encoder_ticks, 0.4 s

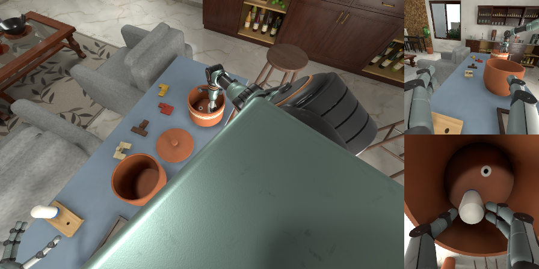R joints 25 31 41 29 -72 29, 473 -535 124, 0 0 -100, 60 -80 0, 51, tips 0 -35 146, 12 33 146, -12 34 146. L joints 23 31 19 -64 96 142, 487 352 246, 45 -89 -9, -89 -45 2, 126, tips 0 75 145, 12 -74 147, -12 -74 147. Torso joints 913. Base. Camera 98 -47 915, 32 -34 -88, -73 -68 0
2329,2400,2511,2383,1234,2377,51,0,-35,146,12,33,146,-12,34,146,2314,2399,2262,1319,3136,3659,126,0,75,145,12,-74,147,-12,-74,147,913,0,0,2048

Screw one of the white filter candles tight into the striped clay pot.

2332,2399,2506,2382,1236,2377,44,0,-30,146,12,28,146,-12,29,146,2315,2398,2261,1318,3136,3659,126,0,75,145,12,-74,147,-12,-74,147,913,0,0,2048
